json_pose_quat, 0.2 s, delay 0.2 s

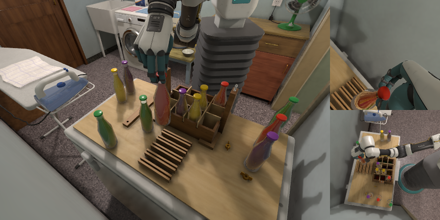R 613 -389 1196, 0 0 -100, 95 -31 0, 19, tips 14 26 124, 23 59 125, 6 61 125, -10 43 56, -22 42 51. Base. Camera 974 -381 1425, -71 0 -70, 2 100 -3
{"arm": {"position": [0.613, -0.389, 1.196], "rotation": [0.001, 0.810, 0.586, -0.001], "gripper": 0.019, "thumb": [0.014, 0.026, 0.124], "index": [0.023, 0.059, 0.125], "middle": [0.006, 0.061, 0.125], "ring": [-0.010, 0.043, 0.056], "little": [-0.022, 0.042, 0.051]}, "base": [0.000, 0.000, 0.000]}

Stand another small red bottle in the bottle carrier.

{"arm": {"position": [0.627, -0.289, 1.200], "rotation": [0.000, 0.805, 0.593, -0.002], "gripper": 0.004, "thumb": [0.015, 0.043, 0.120], "index": [0.022, 0.051, 0.122], "middle": [0.005, 0.052, 0.121], "little": [-0.021, 0.041, 0.052]}}
